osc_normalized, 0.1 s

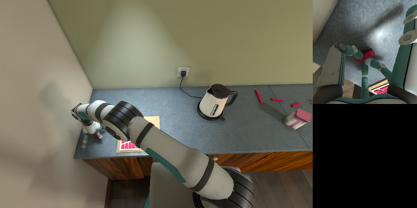R 398 596 21, -2 0 -100, -5 -100 0, 27, tips 0 -22 133, 113 -36 129, 13 17 133, -12 17 133, -112 -36 129. Base. Camera 15 195 904, 59 3 -81, 6 -100 0

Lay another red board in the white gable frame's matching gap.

[0.000, -0.005, -0.021, -0.001, 0.015, -0.014, 0.65, 0.000, 0.000, 0.000, 0.000, 0.000, 0.000, 0.000, 0.000, 0.000, 0.000, 0.000, 0.000, 0.000, 0.000, 0.000, 0.000, 0.000, 0.000]
